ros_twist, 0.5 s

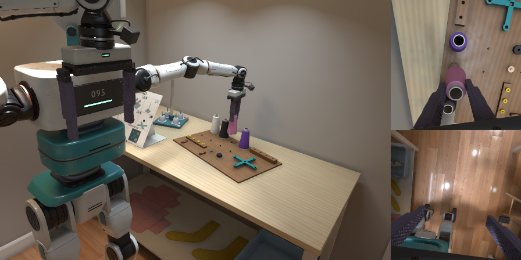R 410 -162 458, 0 0 -100, 0 -100 0, 128. L 175 826 155, 0 0 -100, 7 -100 0, 40. Base. Camera 913 -495 701, -56 73 -39, 78 62 6

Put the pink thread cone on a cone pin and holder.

right_twist: {linear: {x: 0.000, y: 0.000, z: 0.000}, angular: {x: 0.00, y: 0.00, z: 0.00}}
right_gripper: {position: 0.128}
left_twist: {linear: {x: -0.088, y: -0.058, z: 0.094}, angular: {x: 0.00, y: 0.00, z: 0.60}}
left_gripper: {position: 0.030}
cmd_vel: {linear: {x: 0.000, y: 0.000}, angular: {z: 0.000}}
